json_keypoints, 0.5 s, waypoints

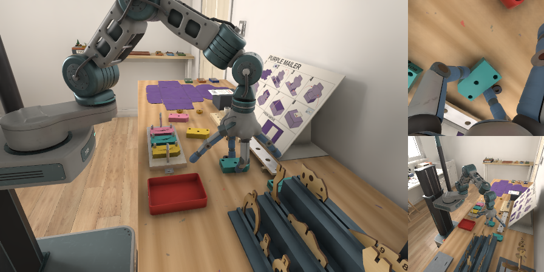R 591 -131 826, 0 0 -100, 6 100 0, 43, tips 0 -28 158, 124 0 138, 0 33 160, -126 0 136. Base. Camera 357 -639 1186, 23 86 -46, 97 -23 5
{"arm": {"points": [590.5, -131.4, 945.7, 588.7, -162.6, 825.7, 592.6, -100.1, 825.7], "thumb": [0.0, -28.3, 158.2], "index": [123.8, 0.0, 137.6], "middle": [0.0, 33.3, 159.7], "ring": [-125.8, 0.0, 135.9]}, "base": [0.0, 0.0, 0.000]}

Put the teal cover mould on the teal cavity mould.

{"arm": {"points": [578.2, -121.9, 983.6, 577.2, -145.4, 863.5, 579.9, -97.6, 863.7], "thumb": [0.0, -18.5, 152.4], "index": [125.8, 0.0, 135.2], "middle": [0.0, 17.1, 154.6], "ring": [-125.7, 0.0, 136.0]}, "base": [-0.6, 0.0, 0.000]}
